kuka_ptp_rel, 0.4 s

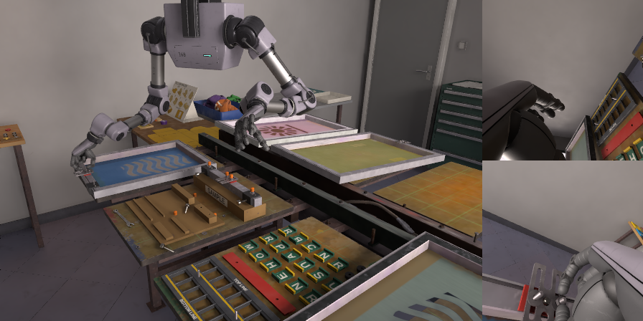R joints -13 10 98 -22 -65 61, 375 -405 40, -2 0 -100, 62 -78 -1, 3, tips 14 32 108, 22 58 109, 5 43 64, -12 41 58, -27 38 53. L joints -24 35 132 -10 -51 4, 427 414 282, 42 53 -74, -90 36 -26, 96, tips 15 12 123, 26 -105 124, 5 -106 125, -16 -106 122, -40 -102 103. Torso joints 707. Base. Camera 1434 855 668, -84 -40 -36, -43 90 0

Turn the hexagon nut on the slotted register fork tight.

R: PTP_REL {A1 -5.15, A2 15.23, A3 4.24, A4 40.04, A5 16.02, A6 -49.67}
R: SET_thumb({thumb_x 1.0, thumb_y 1.8, thumb_z -0.1})
R: SET_index({index_x 0.2, index_y 1.4, index_z 0.0})
R: SET_middle({middle_x 0.0, middle_y -0.2, middle_z 8.1})
R: SET_ring({ring_x 0.2, ring_y -0.1, ring_z 6.9})
R: SET_little({little_x 0.1, little_y -0.5, little_z 5.4})
L: PTP_REL {A1 -0.02, A2 0.06, A3 -0.01, A4 -0.01, A5 0.02, A6 0.07}
